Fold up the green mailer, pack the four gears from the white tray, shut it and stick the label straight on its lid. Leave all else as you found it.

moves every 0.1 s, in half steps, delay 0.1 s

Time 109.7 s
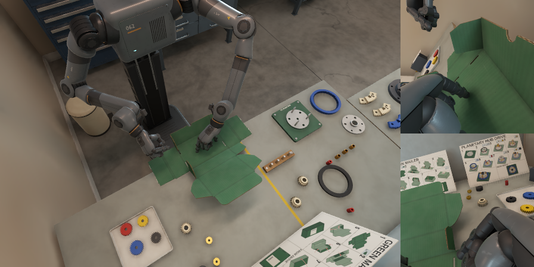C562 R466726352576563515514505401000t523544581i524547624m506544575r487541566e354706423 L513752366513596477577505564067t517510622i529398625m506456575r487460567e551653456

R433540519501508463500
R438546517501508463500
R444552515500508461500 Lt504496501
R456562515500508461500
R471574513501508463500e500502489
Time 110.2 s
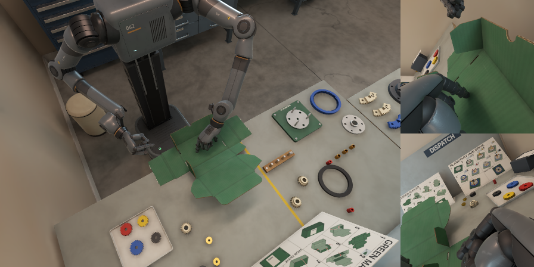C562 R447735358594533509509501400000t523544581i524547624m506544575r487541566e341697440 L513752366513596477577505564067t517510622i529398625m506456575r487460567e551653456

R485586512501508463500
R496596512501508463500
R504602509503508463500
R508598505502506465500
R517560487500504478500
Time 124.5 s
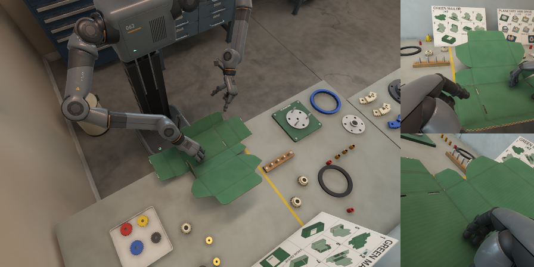C562 R499752360509599510586497450061t517508623i527586625m506586624r484586621e388677367 L531729417452579462439501579069t517513622i529399625m506456575r487460567e553645527

Rm500514502 Lt506498501i501494498m500500502
Rt500501501 Lt535474502i501486494m500499517r500501508
Lt557444489i503471484m500467546r500488536
Rt500500501 Lt552418469i504466476m500414540r496445551
Lt514412454i503472477m500396507r492402524
Lt486436463i502484484m500424480r492414497
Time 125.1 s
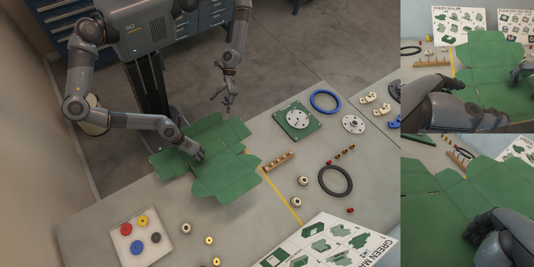C562 R499752360509599510586498449060t517509623i527586625m506586624r484586621e388677367 L531729417452579462438501579048t575463612i531372612m506424623r487447605e553645527

Rm500515502 Li501496496m500479488r495452481
Rm500515503 Lt488490496i500501501m500499499
Rt500499500 Lt494505505i497526520m500522513r500504503
Lt492520511i494559528m500571511r504545518
Lt482534511i492580520m500595477r508587499
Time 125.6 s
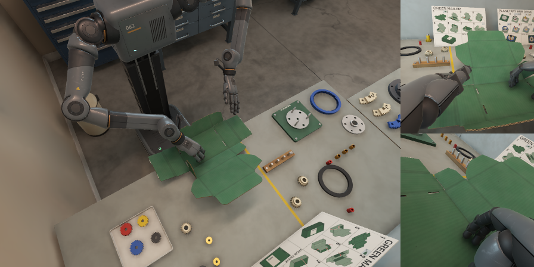C562 R499752360509599510586497449060t517509624i527586625m506586624r484586621e388677367 L531729417452579462438501579022t562401578i532366606m506359613r479362603e553645527

Lt471543503i494566505m500572457r507585462
Rt500499500 Lt471537497m500531461r503551448
Rt500498500m500516502 Lt480524493
Lt488511495i500502499m500502493
Lt491505495i500495501m500501494r500500497
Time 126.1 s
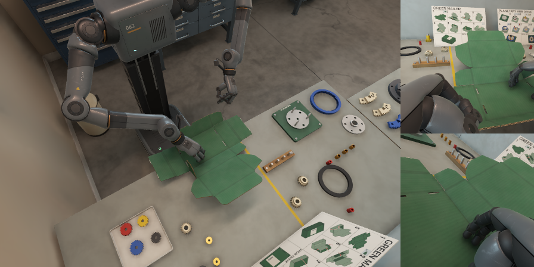C562 R499752360509599510586497449060t517508624i527586625m506585625r484586621e388677367 L531729417452579462439501579000t535450587i523458622m506456581r487460570e553645527

L496520500500500500500t491504495
L481548507497498499500t491504496i501491504m500500498r500500499e491552514
L476566509495496498500t492504494e484574521
Rm500517502 L479568506494496496500t492505496i501487506e477582524
Rt500497500 L491560493496496495500t492505494e478576515
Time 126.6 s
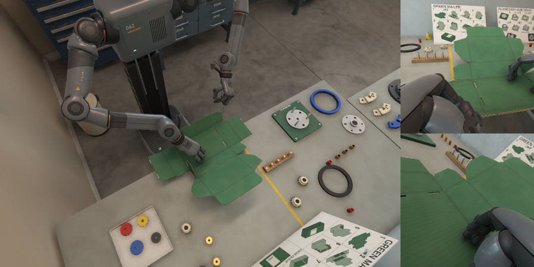C562 R499752360509599510586497449060t517508624i527586625m506585624r484586621e388677367 L527737419453579459437503578000t535453587i522467616m506456575r487460567e551654530

L503552480499498498500t492505495e482566503
L517534466503500497500t493505494e502536478
L527516458506500493500t493506495i501485508e523502455
Rm500517502 L528498451512496493500t493506494i501484508e538476436
L525486448516492496500t493507495e541460429
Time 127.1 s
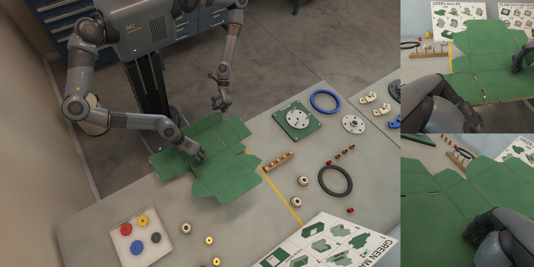C562 R499752360509599510586497449061t517508624i527586625m506585625r484586621e388677367 L528748414457580459436506577000t535454586i522469615m506456575r487460567e550667527

L517480444518490497500t496502497i501489505e537460428
Rt500501500i500499500m500507501 L506476442519490495500t498500498i501492504e529468425
Rt500511500i500494500m500494500 L489480442521490492500t497499498i500496502e524478422
Rt501523498i499487499m500489499 L477486445521490492500t498499499
Rt502534495i499483499m500485499 L465492449521488492500t498499499
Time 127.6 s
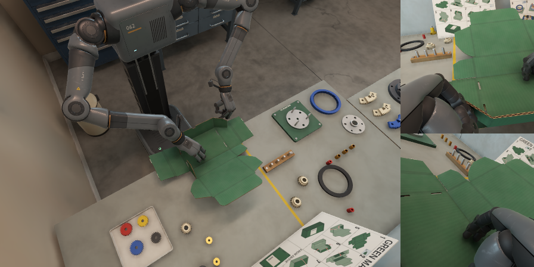C562 R499752360509599510586497450066t517507624i527584625m506595625r484586621e388677367 L530743401464588469430497571000t527459582i524450625m506456575r487460567e558658508

Rt502531495i499489499 L453498456520486490500t499499499i500501500
Rt501513498i500499500 L447506467515488490500t499499499i500501500
Rt499480503i501511501m500490502r500495501 L442514477512494491500t499499499
R486528503t498472504i501516501m500495502r500501501 L443524490508498493500t499499499i500502499e488534451
Rm500495502 L446530499t499498499e487534466
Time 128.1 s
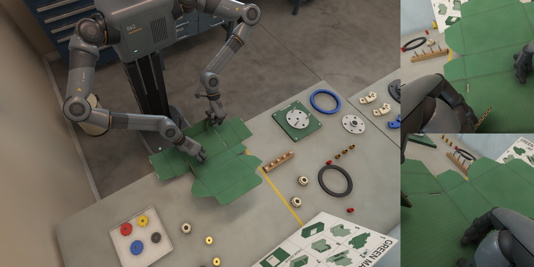C562 R500752360510599510587496450035t518530622i526573624m506589623r484584621e388677367 L519743393473594480423492563000t524458581i524452624m506456575r487460567e559664490

Rt499479501m500495502r500503500 L462526502i500502500e489528483
Rt499479500m500494501 L481512501i500502500e496512495
R488530502t499480499 L496478500i500503499
Rt499484499 L503436497i500501499
Rt499488499 L513414495
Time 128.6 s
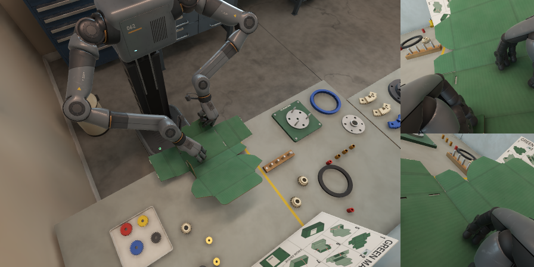C562 R500752360509599510587497450061t517508623i527585625m506587624r484586621e389677367 L511745394475595482423492563000t523456580i523453624m506456575r487460567e557668485

R486530503 L525416493499500503500i500499500e514446520
Rt500498500m500494502 L544438492492504507500e514444542
Rt500501501 L567462489482508515500e509450569
R487530501505502507500t500503501m500493502 L587482488476512522500i500499501e502460578
Rt500504501 L602496487474514523500e497472570
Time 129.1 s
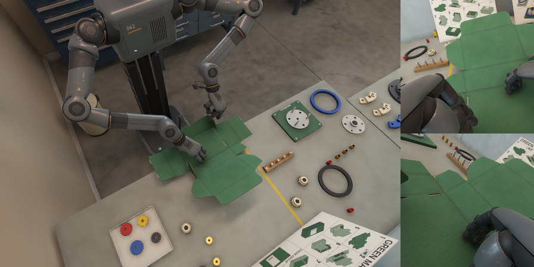C562 R500752360510599510587496451071t516499623i527585625m506588624r484586621e388677367 L520727392470592476425492566000t523457581i523453624m506456575r487460567e560654495

Rt500505500m500492502 L608506484476514520500i500501500e495484549
Rt500507500 L606514481476512520500i500501500
Rt500508500m500491501 L602524476477508519500
Rt501508500 L599534473482502513500i500501500
L590542467483498511500
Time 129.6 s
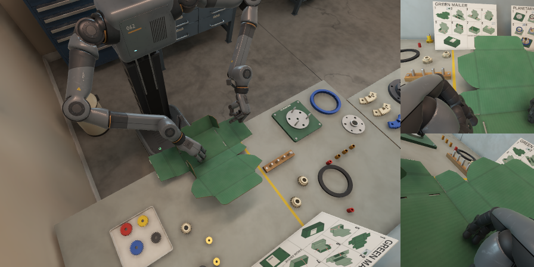C562 R500752360510599509587496451067t516503623i527585625m506588625r484586621e388677367 L546728388450578462434495575000t523456580i523453624m506456575r487460567e560652506

Rt501507500m500491501 L584552461483498511500
Rt501507500m500490500 L571562456485496510500
L556568451488494507500
Rt500506501 L542576447491492505500
L533582442495490504500
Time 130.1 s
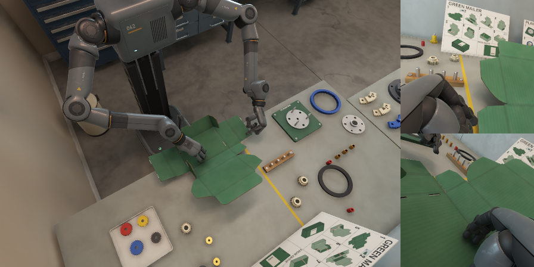C562 R500752360510599510587496451063t517506623i527585625m506587625r484586621e388677367 L567741378444566450433500574000t523456580i524453624m506456575r487460567e557670496

Rt500507501m500490501 L510564447497492503500
Rm500489500 L479532457498498501500
L459508466
L454502470
L462492485507498502500
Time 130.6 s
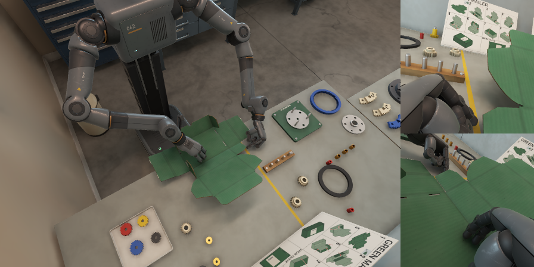C562 R500752360509599510587497451062t517507624i527585625m506587625r484586621e389677367 L566753367444562446430500572000t523456580i524453624m506456575r487460567e550682484

Rt500506500m500489500 L468476506514494503500
L469464520517492500500
Rm500489500 L464466523517494494500
Rt500507499 L456470513515492488500
Rm500488500 L450472504514488486500
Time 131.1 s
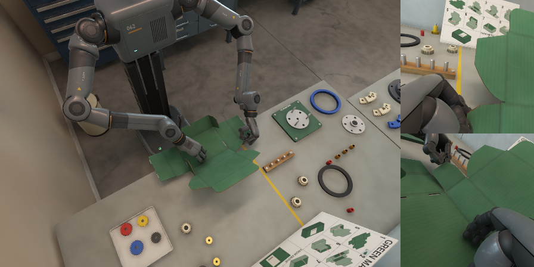C562 R500752360509599510587497450062t517507624i527585625m506587625r484586621e389677367 L557746369447569450427493568000t523456580i524453624m506456575r487460567e554676490

L447480495514484486500e501496504
L444488487515480488500
L445496478514474491500i500501499
Rt500504500 L446504471512472491500
L450514466510472492500
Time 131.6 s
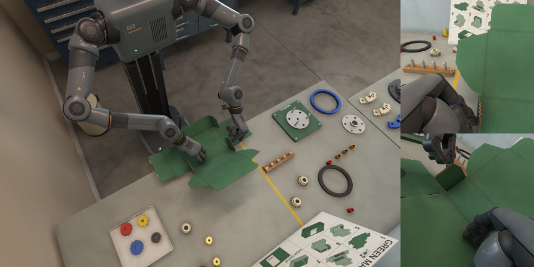C562 R500752360509599510587497451059t517510623i527585625m506586624r484586621e389677367 L544741369464580452416494553000t523456580i524452624m506456575r487460567e554677490

Rt500503501 L457524461509472495500e467538438
Rt500502501 L465532458507474497500i500499500
L473538457504476499500
Rt500501500 L483530468501484497500
L494516483
